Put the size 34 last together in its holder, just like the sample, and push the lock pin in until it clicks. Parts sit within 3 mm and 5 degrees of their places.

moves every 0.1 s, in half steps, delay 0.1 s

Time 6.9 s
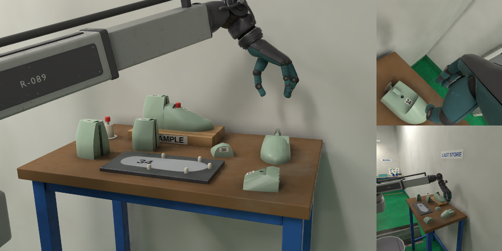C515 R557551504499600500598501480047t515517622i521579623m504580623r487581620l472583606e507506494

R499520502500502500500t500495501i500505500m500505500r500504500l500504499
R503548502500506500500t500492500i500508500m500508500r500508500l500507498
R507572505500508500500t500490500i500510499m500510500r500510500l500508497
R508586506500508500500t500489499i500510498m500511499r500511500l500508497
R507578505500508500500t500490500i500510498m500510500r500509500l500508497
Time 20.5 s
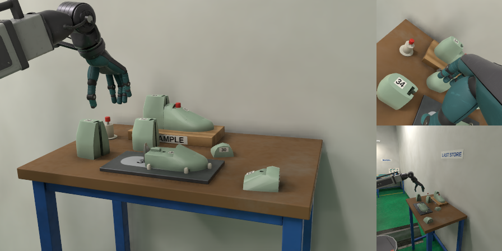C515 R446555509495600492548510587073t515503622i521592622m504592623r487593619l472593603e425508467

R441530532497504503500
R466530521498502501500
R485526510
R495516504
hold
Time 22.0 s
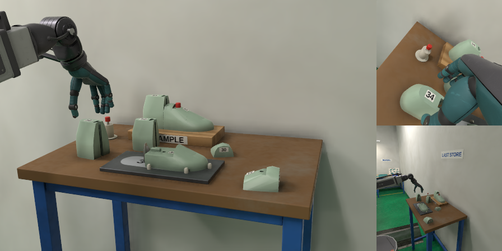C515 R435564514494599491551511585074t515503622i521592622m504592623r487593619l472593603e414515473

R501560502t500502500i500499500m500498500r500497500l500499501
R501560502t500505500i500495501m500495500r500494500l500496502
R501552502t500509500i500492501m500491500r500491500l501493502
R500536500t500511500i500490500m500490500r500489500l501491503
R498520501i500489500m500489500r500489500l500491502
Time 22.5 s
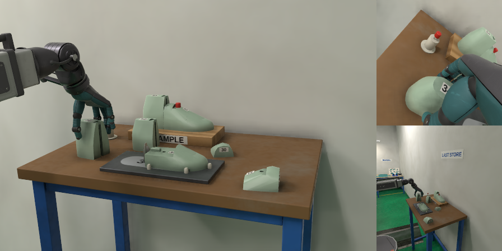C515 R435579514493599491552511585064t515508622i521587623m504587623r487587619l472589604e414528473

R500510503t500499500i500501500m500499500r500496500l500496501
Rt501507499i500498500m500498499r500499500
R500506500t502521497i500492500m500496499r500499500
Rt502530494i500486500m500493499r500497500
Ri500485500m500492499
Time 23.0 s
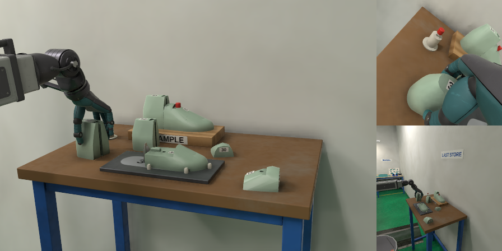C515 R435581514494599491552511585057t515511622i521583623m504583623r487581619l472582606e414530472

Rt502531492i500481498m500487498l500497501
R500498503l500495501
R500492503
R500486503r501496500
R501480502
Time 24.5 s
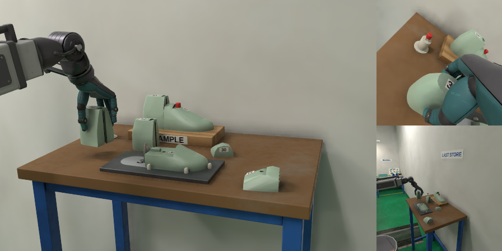C515 R440570510494599491549511586055t516512623i521583623m504583623r488581620l472577607e417522470

R575454452500486500500
R578460449500486500500t499530492
R578468449500486500500
R573480453500486500500
R561492461499488498500
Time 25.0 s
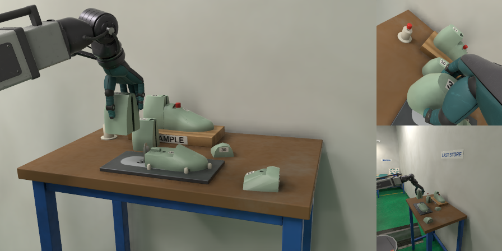C515 R461559497494599491537511592055t515512623i521583623m504583623r488582620l472577607e437512459

R543502474
R522506486498498501500
R507504496
hold
R500500503499500498500
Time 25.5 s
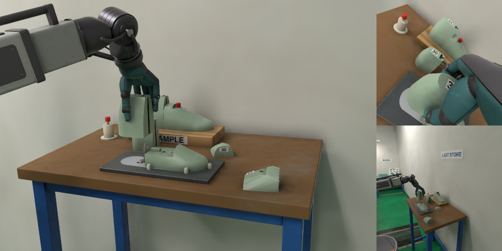C515 R469560492494599490533511594055t515512623i521583623m504583623r488582620l472577607e447512454

hold
hold
R498510504
R498520504
R498524504
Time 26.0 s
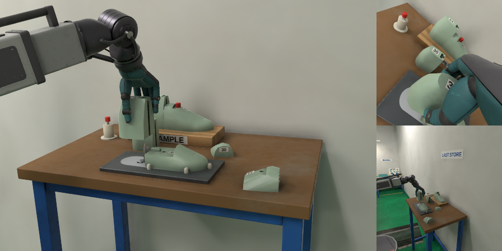C515 R469562492495599490533511594055t515512623i521583623m504583623r488582620l472577607e446513455

R498522504
R500526503
R498530501
R498534501
R500536503
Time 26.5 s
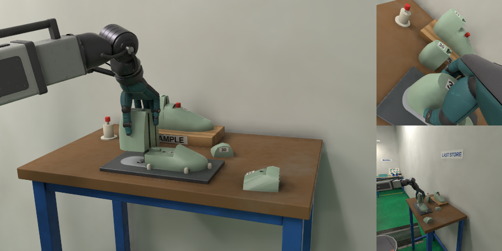C515 R469570492495599490533511594055t515512623i521583623m504583623r488582620l472577607e446519455

R501534502
R501526502
R498520501
R498512501
R500506503
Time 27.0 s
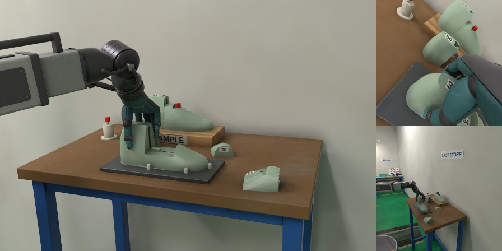C515 R469578492495599490533511594055t515512623i521583623m504583623r488582620l472577607e446526455

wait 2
Rt500523495i499486499m501490498r500497500
Rt500508499i500495500m500497500r500499500
Rt500499500i500501500m500501500r500501500
Rl500501500
R500500500i500501500m500501500r500501500l500502500
R500498500t500500499i500501500m500501500r500501500
R498486501t500497500i500503500m500503500r500503500l500503499
R500468503t500493500i500506500m500506500r500507500l500507498
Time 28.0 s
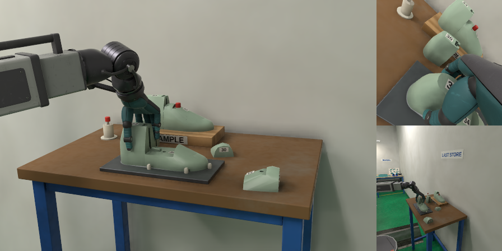C515 R469578492495599490533511594060t515510623i521585623m504585623r488583620l472578607e446527455

R500444503t500492499i500507499m500509499r500509500l500511497
R498426501t500495499i500504499m500506499l500511497
R498430501i500501500m500502500l500508497
R500448503m500499500
R500472503t500501500
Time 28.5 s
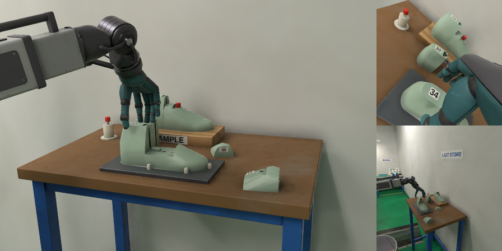C515 R469563492495599490533511594075t515502622i521592622m504593623r488593620l472591603e446515455

hold
hold
hold
R504486499500506500500t500499500i500501500m500501500r500501500
R510472497501512502500
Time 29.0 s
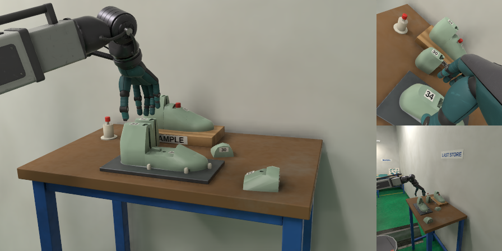C515 R469559492495599490534511594074t515503622i521592622m504592623r488593620l472593603e446512455

R518474493501520502500
R525486489501528502500
R529494488504536502500
R531496487504538502500
R532498485501538502500
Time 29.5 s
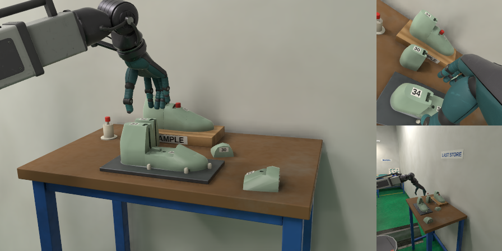C515 R475555489491599494556510582075t515502622i521593622m504593623r488594620l472593603e447508453

R534498484501538502500
R533498483504540502500
R531498484503538500500
R532500485503538500500
R532500485503538500500
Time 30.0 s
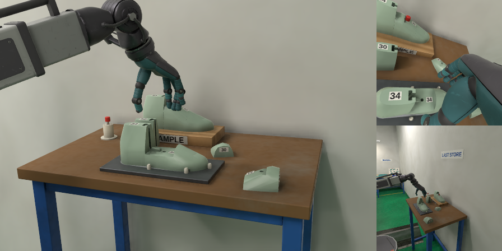C515 R484554484488599501581509558075t515502622i521593622m504593623r488594620l472593603e449508451

R531500484503538500500
R531502484504538499500
R530502485504538499500
R532502485502538499500
R532502485502538499500
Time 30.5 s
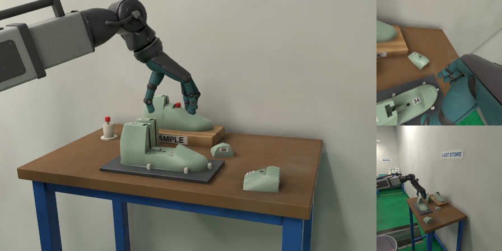C515 R493554480489599509596508525075t515502622i521593622m504593623r488594620l472593603e452508451

R531504484504540499500
R531504484504540499500
R530504485503538497500
R530506485502538499500
R530506485502538499500
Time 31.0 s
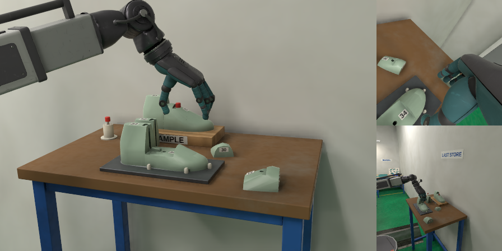C515 R502555475495599516599507489075t515502622i521593622m504593623r488594620l472593603e455509453

R531506487502538496500
R531506487502538496500
R530508485503538497500
R530508485503538497500
R530510485500538497500
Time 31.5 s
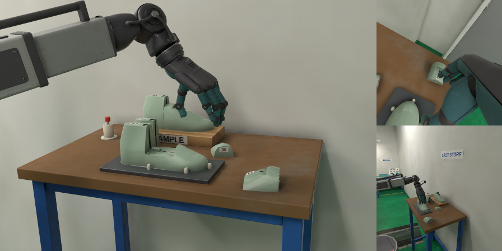C515 R510557470503598519589506455075t515502622i521593622m504593623r488594620l472593603e461511456

R531510487500538497500
R531510487502538496500
R531510487502538496500
R529512488500538497500
R529512488500540497500
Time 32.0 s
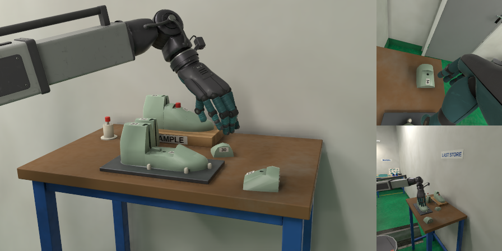C515 R519560466513598518567505426075t515502622i521593622m504593623r488594620l472593603e470514461

R531512487499538496500
R531512487499538496500
R529514488499538496500
R529514488500538497500
R531514487499538496500
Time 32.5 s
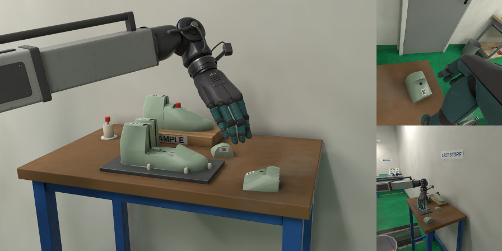C515 R528564462522597512536503407075t515502622i521593622m504593623r488594620l472593603e481517467

R531514487499538496500
R531516487499538496500
R531516487499538496500
R529514488499538496500
R529514488499538496500
